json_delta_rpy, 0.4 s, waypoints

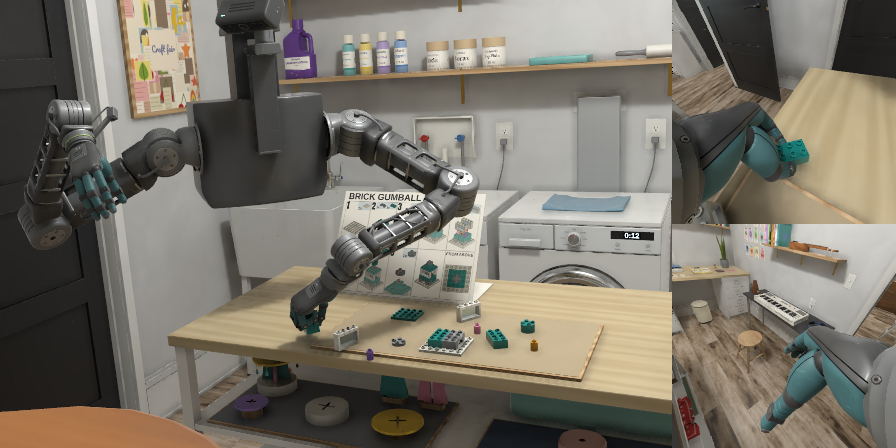R 380 -383 393, 11 41 -91, 97 -26 0, 96, tips 15 -12 123, 21 106 124, 4 106 125, -13 107 122. L 292 19 40, -43 11 -90, 2 99 11, 15, tips 15 -26 124, 15 -67 125, 6 -44 70, -10 -40 62. Base. Camera 1935 -416 645, -93 29 -21, 31 95 -7

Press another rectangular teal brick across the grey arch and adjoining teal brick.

{"right": {"position": {"x": 0.1, "y": 0.2, "z": -0.3}}, "left": {"position": {"x": 47.3, "y": 64.9, "z": 38.3}, "rotation": {"roll": -2.0, "pitch": 1.0, "yaw": 12.5}, "grip": 0.01, "thumb": {"thumb_x": 1.6, "thumb_y": -13.9, "thumb_z": -3.0}, "index": {"index_x": 1.8, "index_y": 13.6, "index_z": -3.3}, "middle": {"middle_x": 0.0, "middle_y": 0.0, "middle_z": -4.9}, "ring": {"ring_x": 0.0, "ring_y": -1.0, "ring_z": -4.9}}, "base": {"forward": 0.0, "left": -0.1, "turn_left": 0.0}}
